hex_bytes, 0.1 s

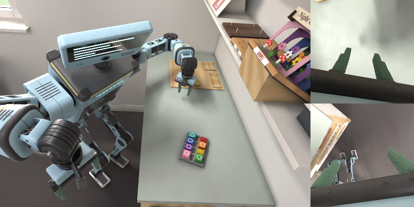R -197 585 259, 0 100 0, -63 0 -78, 110. L 222 786 922, 1 100 -1, 89 -1 -46, 50. Base. Camera 856, 4 70 72, 100 -5 0

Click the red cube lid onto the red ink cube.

80080080080080080000090877D8177F97FB81B8AD800800800
